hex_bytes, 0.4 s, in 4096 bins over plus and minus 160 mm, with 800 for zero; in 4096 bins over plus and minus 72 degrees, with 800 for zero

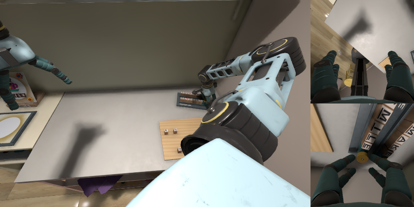R 345 583 543, 37 93 7, -20 0 98, 31, tips 18 -24 131, 19 23 131, -19 23 131, -19 -24 131. L -320 231 254, 0 100 0, 68 0 74, 112, tips 19 66 131, 19 -66 131, -19 -66 131, -19 66 131. Base. Camera 1456, 0 76 65, 100 0 0

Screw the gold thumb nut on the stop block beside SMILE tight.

805804803800800800B98800800800800800800800800800800800800800800800800800800000800800800800800800800800800800800800800800800
